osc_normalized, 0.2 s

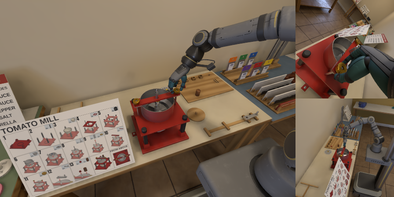R 460 130 1011, 1 0 -100, -8 100 0, 20, tips 13 15 105, 12 57 106, 6 37 63. Base. Camera 40 370 1409, 71 -18 -68, -30 -95 -6

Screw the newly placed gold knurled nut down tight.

[0.000, 0.000, 0.000, 0.000, 0.000, 0.000, 0.69, 0.000, 0.020, 0.000, 0.007, -0.021, 0.000, 0.000, 0.000, 0.000, 0.000, 0.000, 0.000]
